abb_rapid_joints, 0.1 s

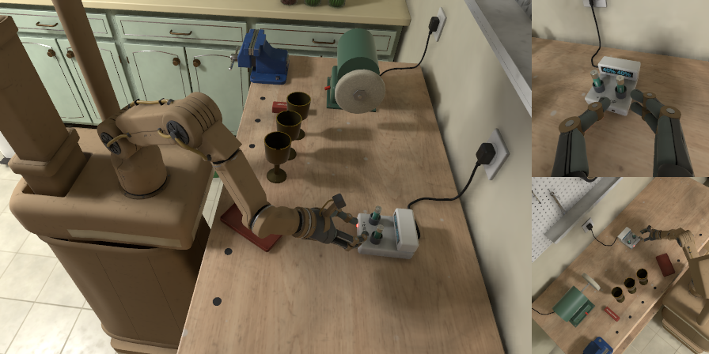R joints 26 52 97 102 53 -73, 551 -76 94, 84 31 -44, 34 -94 0, 25, tips 0 -20 122, 10 19 123, -10 19 123. Torso joints 484. Camera 417 -539 740, -9 67 -74, 99 13 0
MoveAbsJ [26.0,52.4,96.9,101.5,53.4,-73.2], vmax, fine, tool0;
g_MoveTo 25.0;
Set_thumb [0.0,-20.1,122.0];
Set_index [9.7,19.3,123.3];
Set_middle [-9.7,19.3,123.3];
Set_torso [483.6];

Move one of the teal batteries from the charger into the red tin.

MoveAbsJ [23.8,56.2,90.7,102.5,51.0,-70.2], vmax, fine, tool0;
g_MoveTo 25.3;
Set_thumb [0.0,-20.3,122.1];
Set_index [9.7,19.6,123.4];
Set_middle [-9.7,19.6,123.4];
